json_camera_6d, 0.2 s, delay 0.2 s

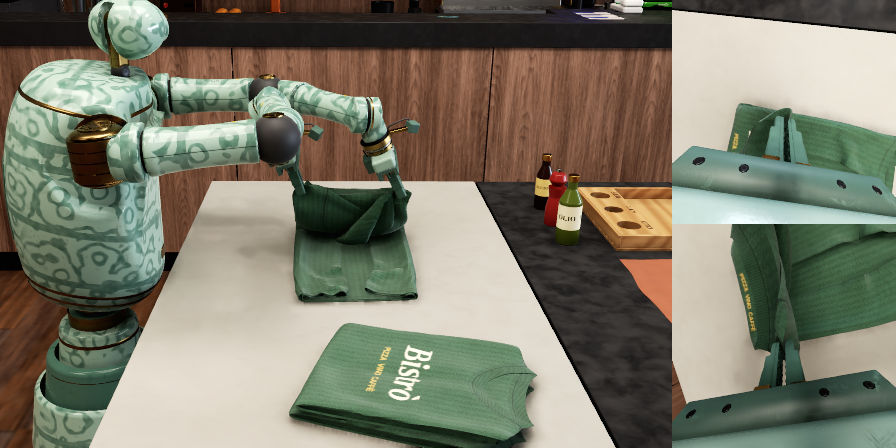R -82 -82 1802, 29 80 53, 0 56 -83, 6. L 146 -74 1787, 40 76 51, 0 55 -83, 4. Base. Camera 728, 0 -93 -36
{"right": {"position": [-0.082, -0.082, 1.802], "rotation": [0.957, -0.241, -0.160, 0.001, 0.555, -0.832], "gripper": 0.006}, "left": {"position": [0.146, -0.074, 1.787], "rotation": [0.914, -0.339, -0.221, 0.004, 0.554, -0.833], "gripper": 0.004}, "base": [0.000, 0.000, 0.000]}

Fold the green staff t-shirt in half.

{"right": {"position": [-0.082, -0.082, 1.803], "rotation": [0.957, -0.241, -0.160, 0.000, 0.555, -0.832], "gripper": 0.005}, "left": {"position": [0.146, -0.074, 1.788], "rotation": [0.914, -0.339, -0.221, 0.003, 0.553, -0.833], "gripper": 0.004}, "base": [-0.006, -0.054, 0.000]}
